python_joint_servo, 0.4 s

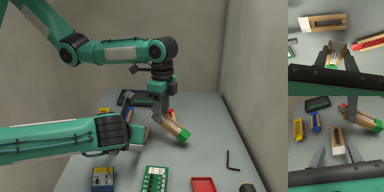R joints 24 33 -38 85 97 -54 107, 595 -120 886, 18 86 -47, 98 -20 1, 54. L joints 44 -10 -31 59 15 -99 7, 675 -30 902, 2 -3 -100, 44 90 -2, 39. Torso joints 769. Camera 667 -887 1304, -5 93 -37, 100 6 2
right.servo_j([0.411, 0.581, -0.661, 1.489, 1.697, -0.939, 1.874])
right.gripper.move(0.054)
left.servo_j([0.765, -0.176, -0.542, 1.031, 0.270, -1.735, 0.117])
left.gripper.move(0.039)
torso.move(0.769)

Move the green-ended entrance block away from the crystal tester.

right.servo_j([0.427, 0.565, -0.666, 1.468, 1.696, -0.947, 1.872])
left.servo_j([0.829, -0.198, -0.459, 0.882, 0.059, -1.582, 0.611])
left.gripper.move(0.029)
